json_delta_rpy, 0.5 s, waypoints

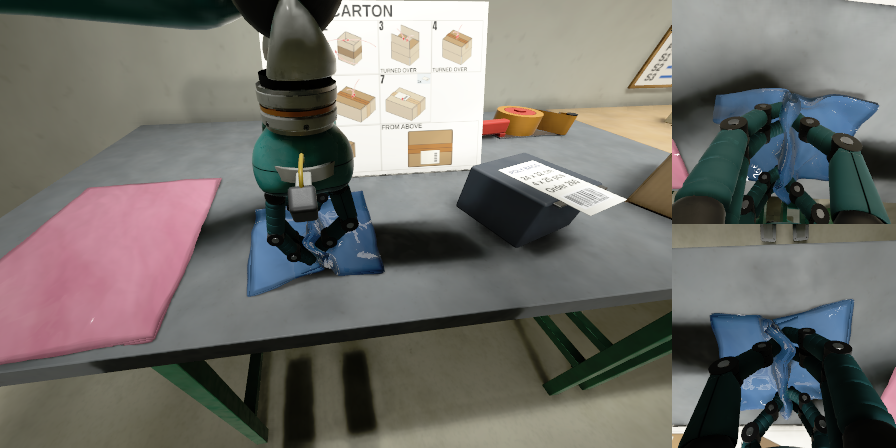R 395 -7 27, 1 -1 -100, -3 100 -1, 0, tips 0 -8 142, 12 5 145, -12 6 146. L 493 -2 24, 0 1 -100, 3 -100 -1, 1, tips 0 13 145, 12 -4 147, -12 -4 146. Base. Head -7 40. Camera 192 -10 235, 76 -9 -65, -12 -99 0

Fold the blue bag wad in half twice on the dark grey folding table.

{"right": {"position": {"x": -1.1, "y": 3.1, "z": -8.8}, "rotation": {"roll": 0.1, "pitch": 0.4, "yaw": 0.0}, "thumb": {"thumb_x": 0.0, "thumb_y": 18.4, "thumb_z": -9.8}, "index": {"index_x": 0.0, "index_y": -16.2, "index_z": -8.9}, "middle": {"middle_x": 0.0, "middle_y": -18.4, "middle_z": -9.8}}, "left": {"position": {"x": 1.4, "y": 4.0, "z": -7.0}, "rotation": {"roll": 0.1, "pitch": -0.1, "yaw": 0.1}, "thumb": {"thumb_x": 0.0, "thumb_y": -24.6, "thumb_z": -13.3}, "index": {"index_x": 0.0, "index_y": 21.2, "index_z": -11.1}, "middle": {"middle_x": 0.0, "middle_y": 19.4, "middle_z": -10.3}}, "head": {"pan": 0.1, "tilt": -0.1}}
